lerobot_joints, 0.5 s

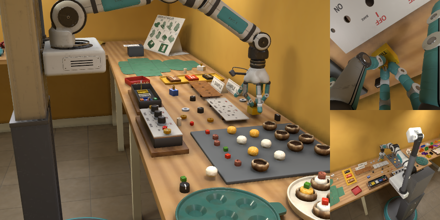R joints 5 69 55 0 55 -6, 761 -63 58, 0 1 -100, 100 0 0, 7, tips 0 -11 146, 104 -33 137, 7 9 146, -7 9 146, -104 -34 137. Torso joints 771. Base. Camera 33 -1367 528, 25 91 -32, 96 -26 -1
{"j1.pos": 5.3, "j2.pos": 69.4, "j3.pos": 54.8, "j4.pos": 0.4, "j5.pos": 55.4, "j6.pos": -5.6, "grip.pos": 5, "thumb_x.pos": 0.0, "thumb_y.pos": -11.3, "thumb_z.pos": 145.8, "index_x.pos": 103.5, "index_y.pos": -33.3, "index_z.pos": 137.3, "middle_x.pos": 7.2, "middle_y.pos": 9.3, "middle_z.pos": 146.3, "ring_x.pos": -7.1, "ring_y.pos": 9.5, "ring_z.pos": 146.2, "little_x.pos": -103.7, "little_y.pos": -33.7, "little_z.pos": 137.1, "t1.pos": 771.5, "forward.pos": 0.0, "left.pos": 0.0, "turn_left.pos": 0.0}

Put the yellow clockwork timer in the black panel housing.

{"j1.pos": 7.7, "j2.pos": 59.5, "j3.pos": 65.2, "j4.pos": 0.4, "j5.pos": 54.9, "j6.pos": -7.7, "grip.pos": 0, "thumb_x.pos": 0.0, "thumb_y.pos": -1.6, "thumb_z.pos": 139.9, "index_x.pos": 100.6, "index_y.pos": -32.9, "index_z.pos": 139.6, "middle_x.pos": 1.5, "middle_y.pos": 2.0, "middle_z.pos": 141.1, "ring_x.pos": -1.6, "ring_y.pos": 2.2, "ring_z.pos": 141.0, "little_x.pos": -98.7, "little_y.pos": -32.0, "little_z.pos": 140.5, "t1.pos": 771.5, "forward.pos": 0.0, "left.pos": 0.0, "turn_left.pos": 0.0}
